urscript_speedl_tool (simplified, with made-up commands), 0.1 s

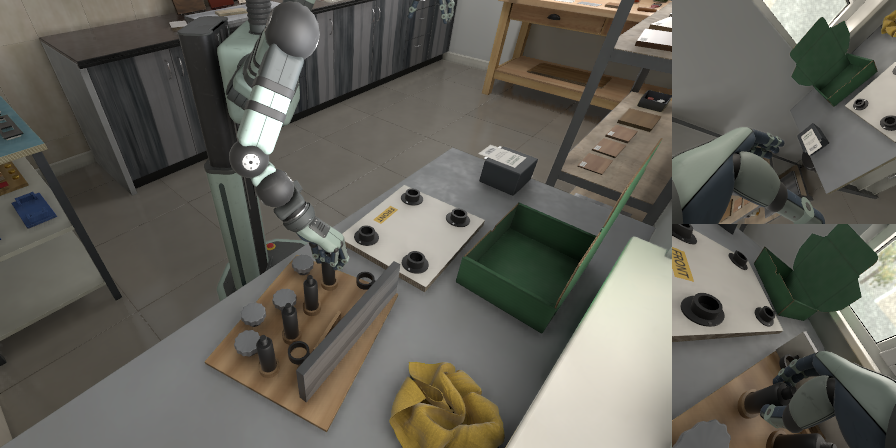R -17 590 577, 0 100 1, 95 0 -30, 24, tips 13 19 105, 20 56 105, 5 57 105, -8 34 56. L 241 246 1132, 0 100 1, -87 -1 50, 81, tips 13 10 103, 18 -89 104, 3 -89 105, -11 -90 102. Base. Camera 669, 0 65 76, 100 0 0

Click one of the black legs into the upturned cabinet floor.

right: speedl(in_tool([0.000, 0.000, 0.000, 0.00, 0.00, 0.00]), a=5)
right: rq_move(231)
right: set_thumb([0.009, 0.026, -0.011])
right: set_index([-0.009, -0.020, -0.008])
right: set_middle([0.000, -0.013, -0.002])
right: set_ring([0.000, 0.000, -0.023])
left: speedl(in_tool([0.000, 0.000, 0.000, 0.00, 0.00, 0.00]), a=5)
left: rq_move(0)
left: set_thumb([0.000, 0.000, 0.000])
left: set_index([0.000, 0.000, 0.000])
left: set_middle([0.000, 0.000, 0.000])
left: set_ring([0.000, 0.000, 0.000])
set_base([0.000, 0.000, 0.00])
